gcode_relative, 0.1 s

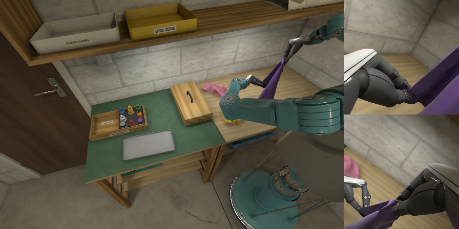R 478 -111 1142, 0 18 -98, 100 0 0, 0, tips 13 42 126, 17 54 126, 2 47 125. L 520 -61 955, -38 -85 -38, -91 40 0, 0, tips 13 -40 125, 21 -49 125, 4 -50 125. Base. Camera -122 687 1609, 65 -14 -75, -28 -96 -6

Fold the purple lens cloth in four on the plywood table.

G4 P0
